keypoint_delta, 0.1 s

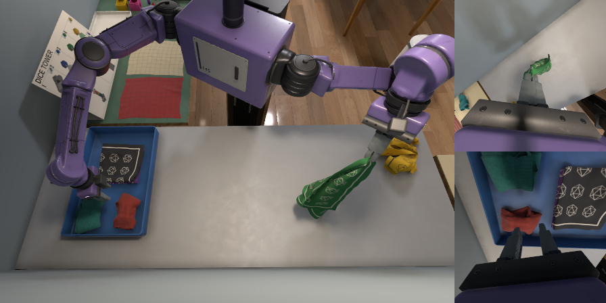R -443 830 224, 5 100 -4, -20 5 98, 37. L 327 504 225, -3 93 -37, -70 24 67, 2. Base. Camera 1757, -1 91 42, 100 1 0

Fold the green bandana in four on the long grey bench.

R503500498499500500499500500 L478501481495498500493498499 B495500518
